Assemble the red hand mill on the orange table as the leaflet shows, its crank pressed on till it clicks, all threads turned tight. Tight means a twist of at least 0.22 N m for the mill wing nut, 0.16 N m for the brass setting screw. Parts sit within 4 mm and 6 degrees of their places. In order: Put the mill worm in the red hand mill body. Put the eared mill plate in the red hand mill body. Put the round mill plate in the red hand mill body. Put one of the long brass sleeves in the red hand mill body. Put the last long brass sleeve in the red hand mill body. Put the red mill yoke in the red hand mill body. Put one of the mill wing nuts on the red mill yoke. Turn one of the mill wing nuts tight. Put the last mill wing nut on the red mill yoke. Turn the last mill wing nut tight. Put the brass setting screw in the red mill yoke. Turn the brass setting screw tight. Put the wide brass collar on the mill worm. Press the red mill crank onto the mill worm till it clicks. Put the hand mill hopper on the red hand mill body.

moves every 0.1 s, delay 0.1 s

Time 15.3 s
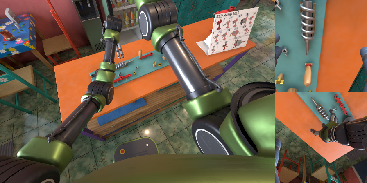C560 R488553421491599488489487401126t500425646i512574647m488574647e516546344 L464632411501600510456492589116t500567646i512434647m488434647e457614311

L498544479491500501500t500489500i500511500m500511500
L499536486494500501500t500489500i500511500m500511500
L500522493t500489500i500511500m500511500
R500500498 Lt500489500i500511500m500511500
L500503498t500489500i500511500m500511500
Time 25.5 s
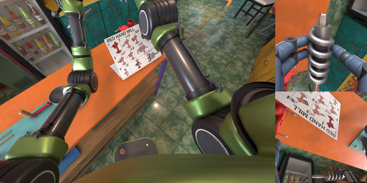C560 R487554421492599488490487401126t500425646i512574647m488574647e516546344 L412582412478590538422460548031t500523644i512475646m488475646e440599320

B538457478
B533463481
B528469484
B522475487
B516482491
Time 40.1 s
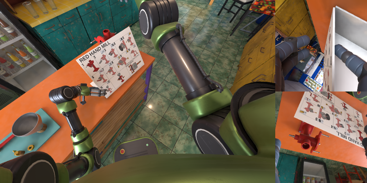C560 R487554421492599488490487401126t500425646i512574647m488574647e516546345 L444650340576556532438548562036t500528646i512475647m488475647e440656242

L482492487
L480492488
L486494491
L492497495t500500501
hold
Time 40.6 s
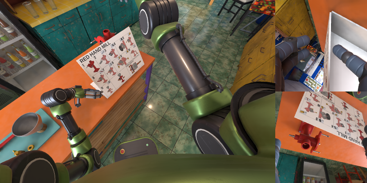C560 R487554421492599488490487401126t500425646i512574647m488574647e516546345 L438647335576556532438548562035t500527645i512475647m488475647e439656242

hold
hold
R492510498 L492489498501496495500t500503500i500496500m500496500
R481522497 L484478498502490490500t500512500i500487500m500487500
R469537495500501499500 L475466499503483484500t500520500i500480500m500480500
R461546493501502499500 L471459501504478479500t500525500i500475500m500475500
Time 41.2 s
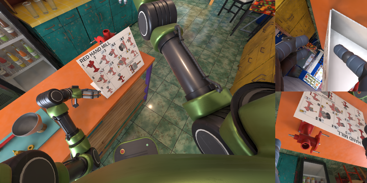C560 R483558421492599488490487401126t500425646i512574647m488574647e513550344 L434643335577551538437552558050t500534646i512467647m488467647e437656243

R459550491501502499500 L469454502504474475500t500522500i500477500m500477500
R461548491501502499500 L467453502504473472500t500514499
R469540491 L465453501503473471500i500493499m500493499
R477530492501501500500 L463455499503474471500
R488518495 L460458498502475470500
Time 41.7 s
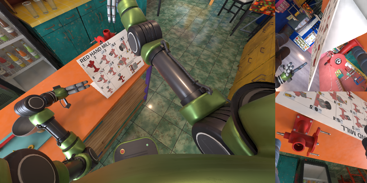C560 R468578419493599489487488402126t500425646i512574647m488574647e505563341 L420623337570519568443573538101t500560645i512442647m488442647e434655243

R495508497 L458461496502475470500
L455464495502475469500
L452467493502476469500
L449471491501476468500
L447475489500477468500
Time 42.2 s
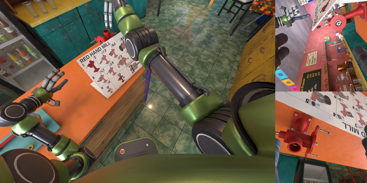C560 R465581418493599489486489402126t500425646i512574647m488574647e504565340 L400607336543492590470593523102t500560645i512441646m488441646e430655244

L445480487500477468500
L443483486500477468500
L442488483500477468500
L440492481500477468500
L439496479500476468500
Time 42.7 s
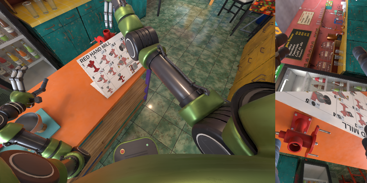C560 R465581418493599489486489402126t500425646i512574647m488574647e504565340 L374599331504481598509598519102t500560645i512441646m488441646e424654244

L438500477499476468500
L438503474499476468500
L438507472500477468500
L439510470500476469500
L439514467500476469500
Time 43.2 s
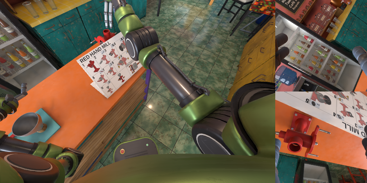C560 R465581418493599489486489402126t500425646i512574647m488574647e504565340 L346601321463491592546585527102t500560645i512441646m488441646e415652244

L440516464500476469500
L441518462501475469500
L443520460501475469500
L445521458501474469500
L447522455501474470500
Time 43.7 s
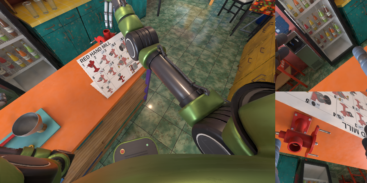C560 R465581418493599489486489402126t500425646i512574647m488574647e505565340 L320609305434515574566558548102t500560645i512441646m488441646e406648242

L450523453502474471500
L452523451502473471500
L455524449503473471500
L458524448503472472500
L461524447504472473500
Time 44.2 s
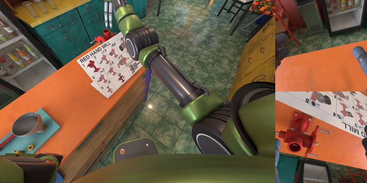C560 R465581418493599489486489402126t500425646i512574647m488574647e505565341 L297620285424546546561527574102t500560645i512441646m488441646e395643238

L464523446504471473500
L466522446504471474500
L469521445504470475500
L472520445505470475500
L475518444506469476500
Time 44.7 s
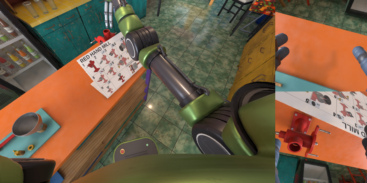C560 R465581418493599489486489402126t500425646i512574647m488574647e505565341 L282631262434573519530503595102t500560645i512441646m488441646e385636233

L477517444506468477500
L480516444506468478500
L482514445506467479500
L484513445506467481500
L485512445506466482500
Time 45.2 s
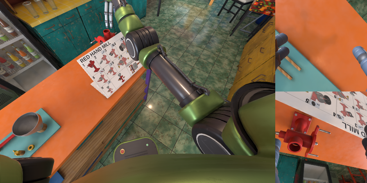C560 R465581418493599489486489402126t500425646i512574647m488574647e505565341 L273640238458591500482492598102t500560645i512441646m488441646e376627227

L487511445506465483500
L488509445507465484500
L489508445507464486500
L490508445506464487500
L491508444506463489500
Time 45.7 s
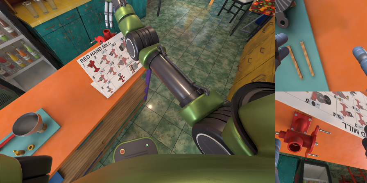C560 R466581418493599489486489402126t500425646i512574647m488574647e505565341 L267645214484599495434493575102t500560645i512441646m488441646e368616218

L492508444506463490500
L494508444505464493500
L495509448504467495500
L496512458503473497500
L497513469502481499500
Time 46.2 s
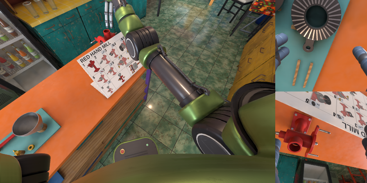C559 R466581418493599489486489402126t500425646i512574647m488574647e505565341 L263649192499600499405500532102t500560645i512441646m488441646e363604210

L499510483501489500500
hold
hold
hold
L502499499
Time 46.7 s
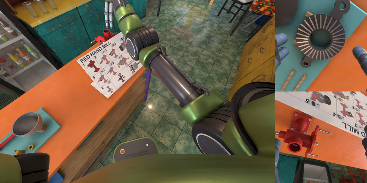C560 R466581419493599489486489402126t500425646i512574647m488574647e505565341 L263652186500600500402500519102t500560645i512441646m488441646e362602208

hold
hold
hold
R502499499
R503499500
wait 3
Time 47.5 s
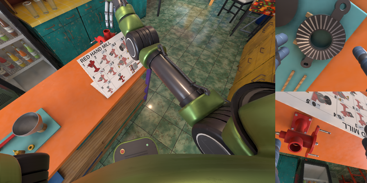C560 R466581419493599489486489402126t500425646i512574647m488574647e505565341 L263652186500600500402500519102t500560645i512441646m488441646e362602208

hold
L502503499
L502508499
L502513498
L501514498
L501512499
